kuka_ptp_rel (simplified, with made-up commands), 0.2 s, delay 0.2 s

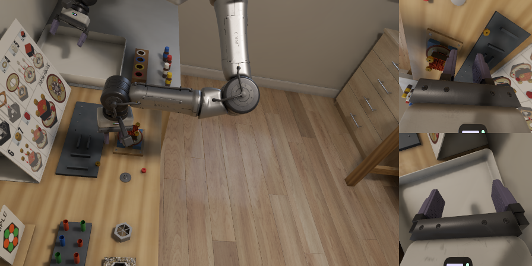R joints -62 -5 12 136 39 -33 123, 145 -257 927, 72 12 -68, 33 -92 19, 94. L joints 37 40 -69 107 49 -86 -73, 410 182 912, 0 0 -100, 72 -69 0, 33. Torso joints 587. Base. Camera 930 567 1657, -68 -18 -71, -47 85 23

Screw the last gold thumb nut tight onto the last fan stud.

L: PTP_REL {A1 -1.68, A2 -3.90, A3 2.84, A4 -6.47, A5 -2.87, A6 0.67, A7 9.78}
L: GRIP(33.1)
